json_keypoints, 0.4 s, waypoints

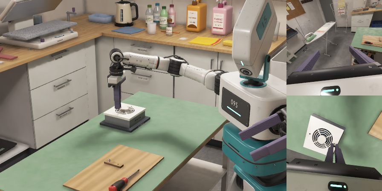R 432 -614 115, 0 0 -100, 60 80 0, 8. L 402 492 425, 85 -26 -46, -34 -94 -9, 128. Base. Camera 1040 1417 993, -32 -88 -36, -94 35 -1
{"right": {"points": [432.3, -614.6, 235.0, 424.0, -625.3, 115.0, 440.7, -603.2, 115.0]}, "left": {"points": [300.7, 523.3, 481.2, 377.1, 422.5, 418.9, 427.3, 561.1, 432.1]}, "base": [0.0, 0.0, 0.000]}

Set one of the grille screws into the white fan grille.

{"right": {"points": [432.7, -614.4, 226.9, 426.3, -622.3, 106.9, 438.7, -606.0, 106.9]}, "base": [-0.2, 0.1, 0.000]}
